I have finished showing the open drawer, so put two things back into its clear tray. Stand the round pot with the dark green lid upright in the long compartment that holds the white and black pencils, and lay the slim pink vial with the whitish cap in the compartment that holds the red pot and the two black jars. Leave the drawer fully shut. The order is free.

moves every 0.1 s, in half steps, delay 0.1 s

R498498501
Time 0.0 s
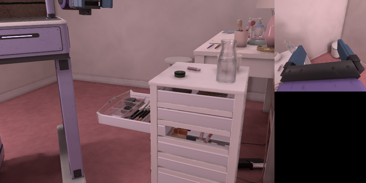C519 R469496462564507423423496436094e430389506

R507504505
R524514512501498502500
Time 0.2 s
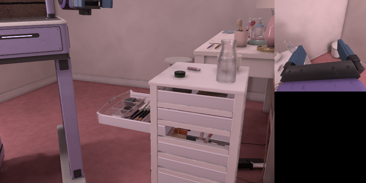C519 R470496462564507423423496436094e431389506

R543528523503494505500
R561540531507490510494
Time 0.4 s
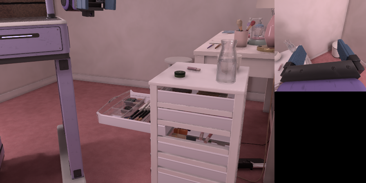C519 R475499464565509425425495434094e432391506

R573548536512486514500
R577550539515482519497
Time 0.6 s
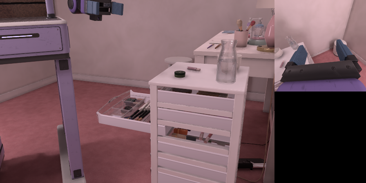C519 R483505468568515428428494431088e434394506

R577552539516480521500
R578552541516478521496
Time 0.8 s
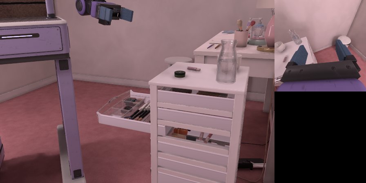C519 R492511472571525434434492425085e436396505

R579554540516478523500
R577552539516478523497
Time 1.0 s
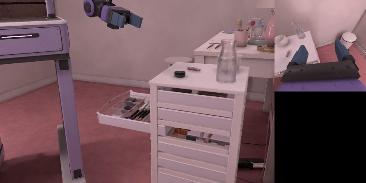C519 R501517476574534442441492420081e438399504

R578554541516478523500
R576556542516478521497
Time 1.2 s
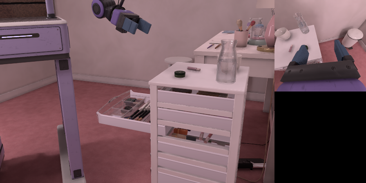C519 R510523480575544450448492415078e440402502

R573558541516478521500
R572558539516478523500e522542486
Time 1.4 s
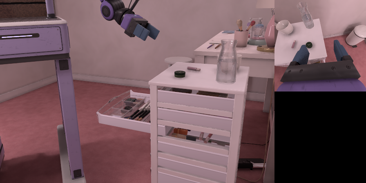C519 R518530485574552458455493411075e443407500

R571560537516478523500e525548487
R569560538517478520500e525554487
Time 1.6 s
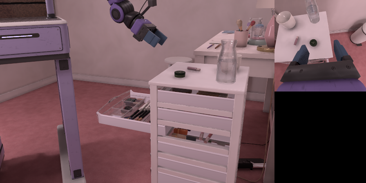C519 R526537489572561468463495407075e445412499

R564560537515482519500e525560492
R558556533512484514500e524564499
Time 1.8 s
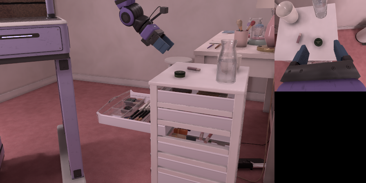C519 R534544492569568476470497405075e448419499

R548546527509490509500e519556506
R534534518505494504500
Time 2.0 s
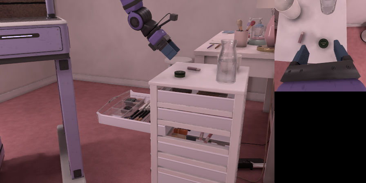C519 R539549495568571481474500403075e450425500

R520518512501498502500
hold
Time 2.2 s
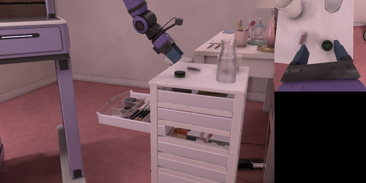C519 R542552496567572482475500403075e451429501

R498498501
hold
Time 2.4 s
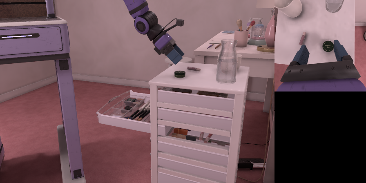C519 R542552496567572482475500403075e451429501

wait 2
R498496501
R496494502
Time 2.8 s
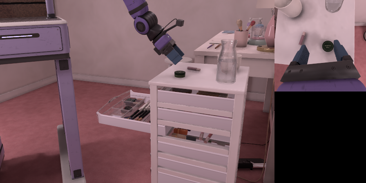C519 R542552496567572482475500403075e451429501

hold
hold
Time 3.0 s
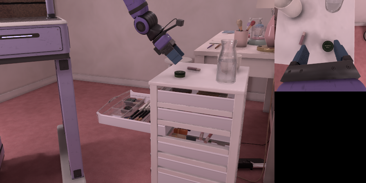C519 R542552496567572482475500403075e451429501

R499498498500500500495
R502504487
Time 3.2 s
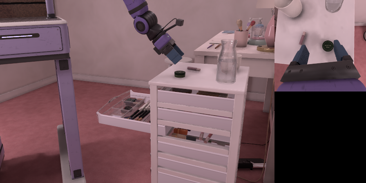C519 R542552496567572482475500403075e451429501

R506510477
R508520471500500500495
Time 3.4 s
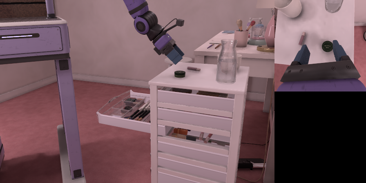C519 R543553494567572482475500403070e452430499

R509528470
R506530481499500498495
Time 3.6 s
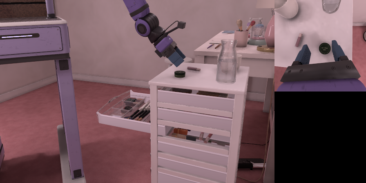C519 R544556491567572482475500403065e453434496

R499528494
R499520503
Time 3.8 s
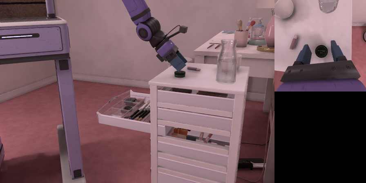C519 R544559489567572482475500403060e453437495

R498514501
R498504501
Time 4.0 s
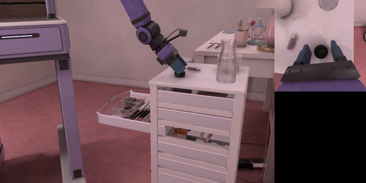C519 R544562489567572482475500403060e454439495

hold
R496498502500500500497
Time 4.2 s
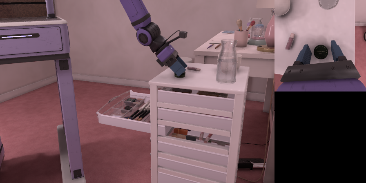C519 R544562489567572482475500403060e454439495

R498498501500500500495
R498498501500500500495
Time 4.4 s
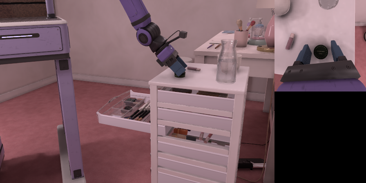C519 R544562489567572482475500403055e454439495

R498498501500500500495
R498498501500500500495
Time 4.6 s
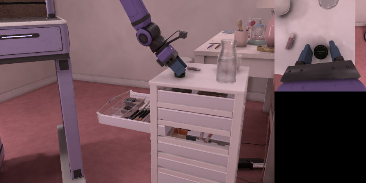C519 R544562489567572482475500403050e454439495

R498498501500500500495
R498496501500500500495
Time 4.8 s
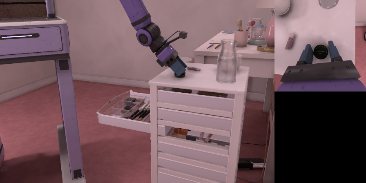C519 R545563489567572482475500403045e454439495

R498496501500500500495
hold
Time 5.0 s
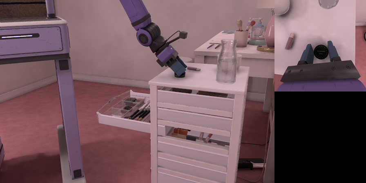C519 R545563489567572482475500403043e454439495

hold
R496498502500500500495
hold
R498496501
hold
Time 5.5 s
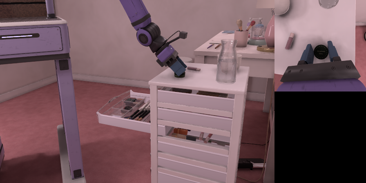C519 R544563489567572482475500403043e454439495

hold
hold
R496474502
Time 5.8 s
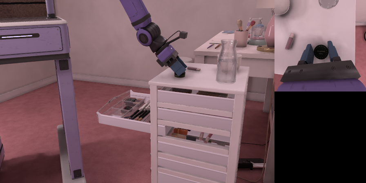C519 R544563489567572482475500403043e454439495

R488452504
R464444512499502498500
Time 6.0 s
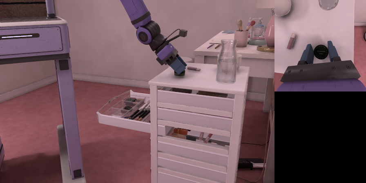C519 R544558490567572482475500403043e453434495

R435454522500504500500
R415472531498508501500e482442521
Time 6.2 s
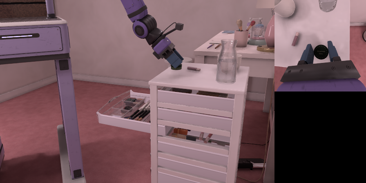C519 R537553492567572481473500404043e451427495

R402494533498510501500e486458530
R397504536498510501500
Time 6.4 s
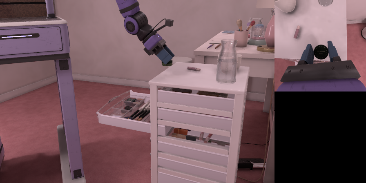C519 R527552496566572479470499405043e449422498

R396506534496510502500
R397516536496510502500
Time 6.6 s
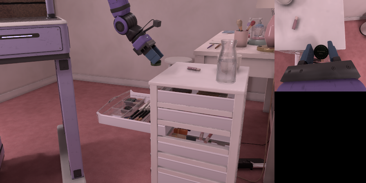C519 R515553499565572475466498406043e448419500

R405530534498510501500
R421558525498510501500
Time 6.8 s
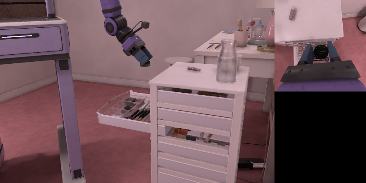C519 R505556503564572473463498407043e448420503

R442582519498510501500
R471596509498510501500
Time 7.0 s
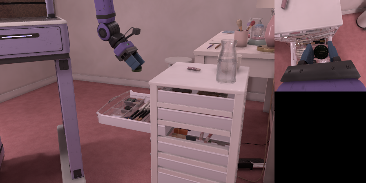C519 R499565505563572470460497409043e451427505

R489604501498512501500e522602525
R499606498497510499500
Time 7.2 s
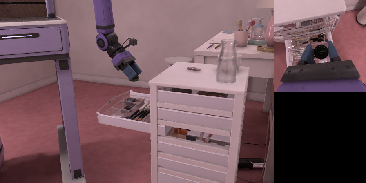C519 R498576505561572467455496411043e453438508

R502604499497508499500
R503596496498506501500
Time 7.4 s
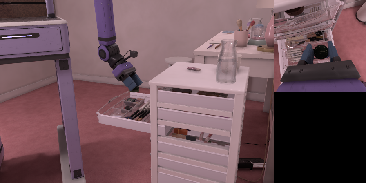C519 R498588505560571464453495412043e455450510

R503590496498504501500
R501572497500502500500
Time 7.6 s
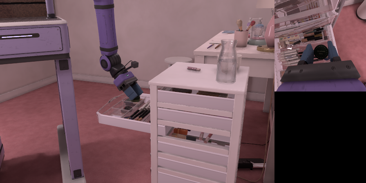C519 R499599505559572462451494413043e455461510

R500546500
R500522500
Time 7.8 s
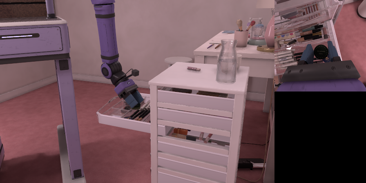C519 R499604504559572462451495413043e455466510

hold
hold
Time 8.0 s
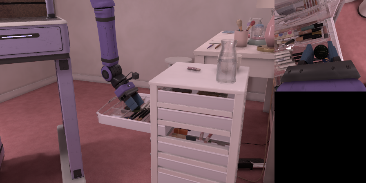C519 R499605504559572463451495413043e455467510

hold
R504512498
R509528495
